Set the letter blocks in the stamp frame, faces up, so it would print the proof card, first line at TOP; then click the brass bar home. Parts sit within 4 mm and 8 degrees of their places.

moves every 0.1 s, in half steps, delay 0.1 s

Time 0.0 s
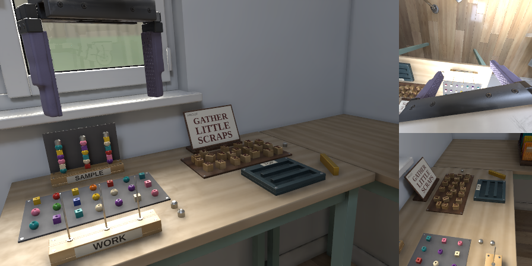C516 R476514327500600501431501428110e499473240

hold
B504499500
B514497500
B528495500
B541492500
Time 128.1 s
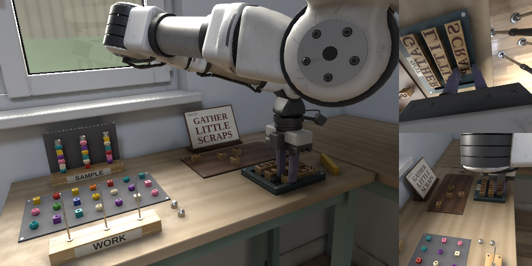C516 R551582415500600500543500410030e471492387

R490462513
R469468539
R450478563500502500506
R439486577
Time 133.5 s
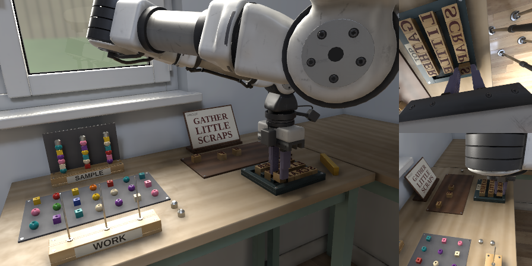C516 R546580413500600500544500410025e467490382

R504512500
R502512502
R502508502
R502504502
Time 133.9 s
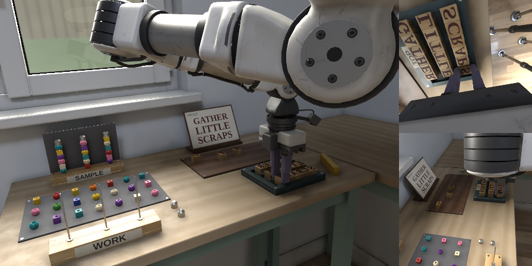C516 R547582413500600500544500410025e467492383

R502502500
hold
hold
R500502500500500500510
R500502500500500500509
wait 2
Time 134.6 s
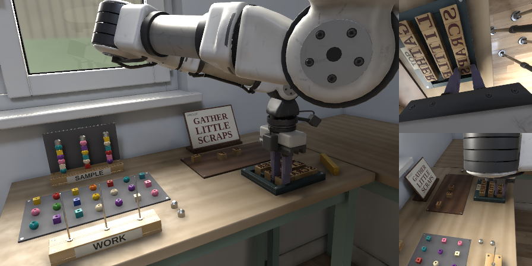C516 R547582413500600500544500410025e468492383

hold
hold
R500492500
R500472500
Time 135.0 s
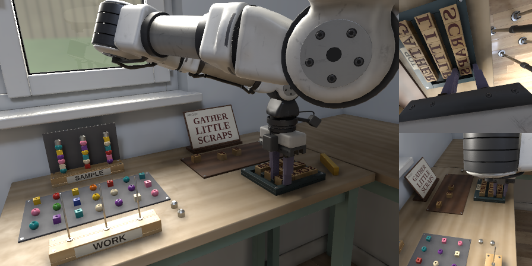C516 R547582413500600500544500410034e468492383

R505462505500506500494
R521472512500520500500
R536486522500538500500
R545494529500556500500
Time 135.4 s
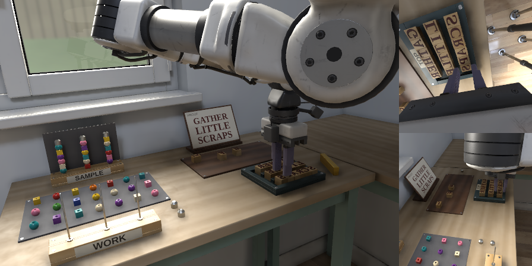C516 R550576415500600500535500406028e470489386

R547496532500566500500
R549496530500570500500
R549496530500572500500
R549498532500572500500
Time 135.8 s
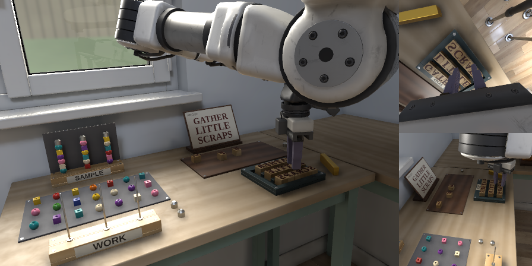C516 R560575421500600500488500401028e479490395

R549500532500572500500
R549502530500572500500
R549502530500572500500
R549502532500570500500
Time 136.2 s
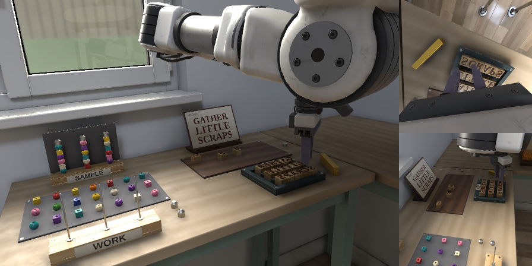C516 R570575428500600500440500420028e488492403

R549502532500570500500
R549504530500572500500
R547506530500572500500
R545508529500572500500
